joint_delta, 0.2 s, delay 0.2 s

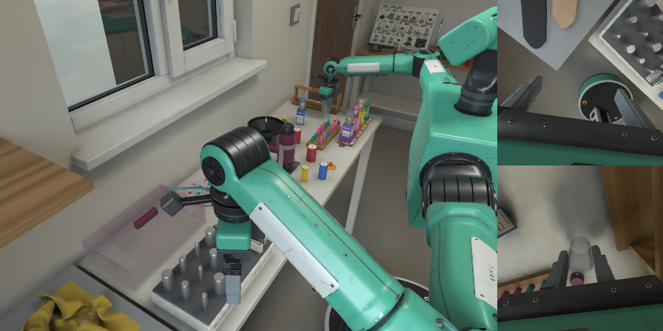R joints 88 85 -97 87 -89 81 -160, 492 -659 45, 1 1 -100, -32 -95 -1, 34. L joints 165 85 -136 105 -78 115 -140, 420 554 315, 1 2 -100, 35 -94 -1, 110. Torso joints 536. Base. Camera 253 912 783, 31 -77 -56, -93 -37 0

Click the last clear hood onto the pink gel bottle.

R544522560534497604513466 B500500500
